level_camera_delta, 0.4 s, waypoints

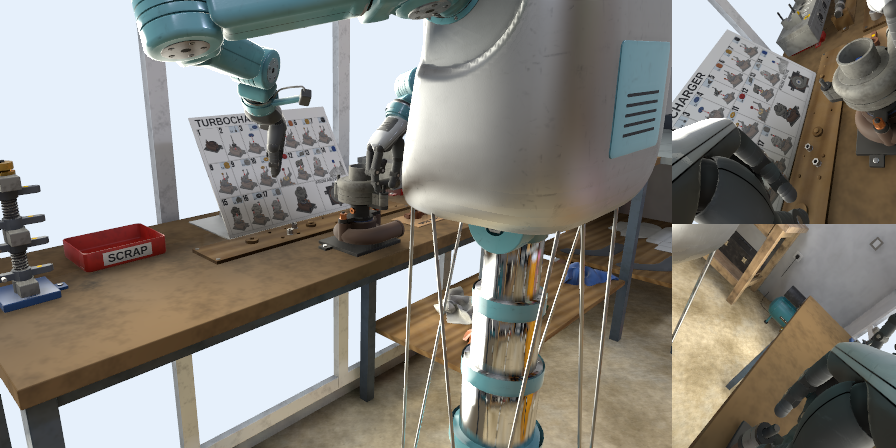R 101 258 1111, 0 100 0, -73 0 -68, 17, tips 15 25 124, 16 69 126, 6 44 74. L -117 213 1046, -1 100 0, -3 0 -100, 2, tips 15 -34 123, 16 -58 124, 6 -44 73. Base. Camera 406, 0 30 95, 100 0 0

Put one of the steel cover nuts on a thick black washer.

R532453577500534500501t500500500i500500500m500500500 L506579606500486499508t499505501i499494501m500500500 B500500500
